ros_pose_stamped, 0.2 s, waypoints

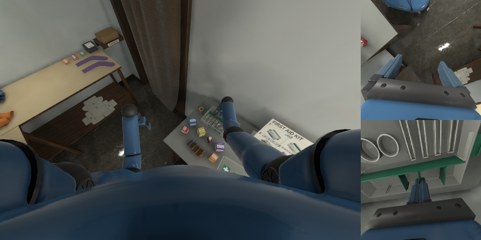R 607 -368 58, 15 -15 -98, 69 72 0, 2. L 435 247 196, 4 1 -100, 0 100 1, 94. Base. Camera 94 -2 938, 47 -1 -88, -3 -100 0
right_pose: {position: {x: 0.6069, y: -0.3678, z: 0.0585}, orientation: {x: 0.371, y: 0.922, z: -0.041, w: 0.100}}
right_gripper: {position: 0.0019}
left_pose: {position: {x: 0.4349, y: 0.2466, z: 0.1956}, orientation: {x: 0.000, y: 1.000, z: 0.004, w: 0.019}}
left_gripper: {position: 0.0940}
base: {forward: 0.0000, left: 0.0000, turn_left: 0.000}

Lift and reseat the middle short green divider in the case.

right_pose: {position: {x: 0.6061, y: -0.3677, z: 0.0521}, orientation: {x: 0.371, y: 0.922, z: -0.041, w: 0.099}}
right_gripper: {position: 0.0000}
left_pose: {position: {x: 0.4351, y: 0.2465, z: 0.1957}, orientation: {x: 0.000, y: 1.000, z: 0.004, w: 0.019}}
base: {forward: -0.0001, left: 0.0001, turn_left: 0.000}
